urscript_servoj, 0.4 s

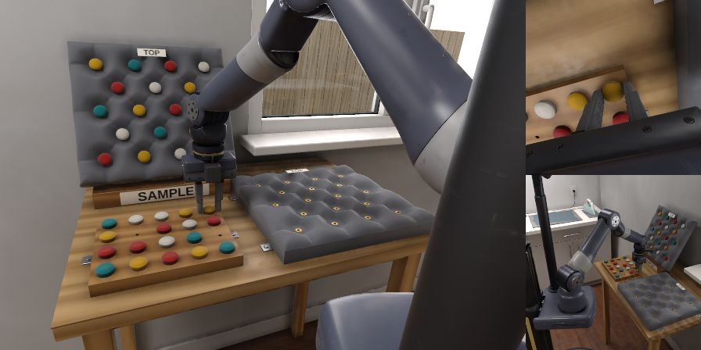R joints -43 55 68 0 57 21, 462 375 15, 0 1 -100, 37 -93 -1, 30. Torso joints 542. Base. Camera -195 273 359, 93 -2 -37, -1 -100 5
servoj([-0.7464, 0.9592, 1.1835, 0.0087, 0.9920, 0.3661])
rq_move(185)
set_torso([0.542])
set_base([0.000, 0.000, 0.0000])

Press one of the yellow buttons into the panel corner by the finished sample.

servoj([-0.7465, 0.9474, 1.1812, 0.0086, 1.0061, 0.3663])
rq_move(207)
set_base([0.000, 0.000, 0.0001])
